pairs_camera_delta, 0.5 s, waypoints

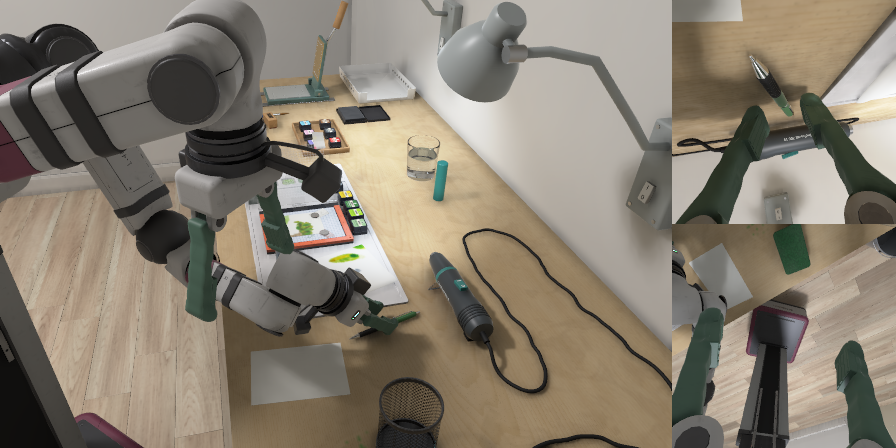R -88 45 511, 0 83 56, -53 48 -70, 100. L 75 156 903, 63 40 67, -47 -50 73, 31. Camera 666, 0 -83 -56

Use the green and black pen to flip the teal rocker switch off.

R: position x=+0 y=+0 z=+0 | L: position x=+0 y=+11 z=+8 rotation rx=+0.2 ry=-0.3 rz=-0.4
